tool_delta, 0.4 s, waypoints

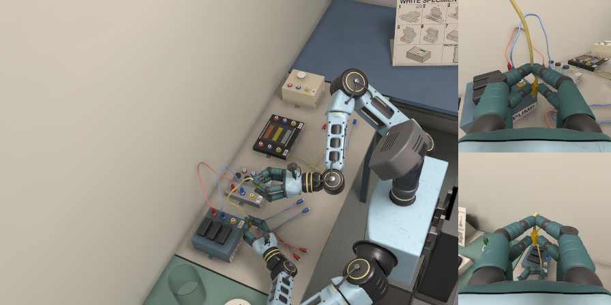R -76 1222 866, -99 9 13, 13 0 99, 0, tips 19 -4 130, 19 6 132, -19 10 130, -19 -11 130. L -127 1490 896, -47 -2 88, 88 6 47, 0, tips 19 2 131, 19 -9 131, -19 -10 130, -19 11 130. Base. Camera 1615, -10 77 63, 99 13 0

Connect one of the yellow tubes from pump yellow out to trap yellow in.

R483616535503502500500t499530477i500456459m500457464r500542465 L515487523520497456500t500468475i500544461m500541465r500457464
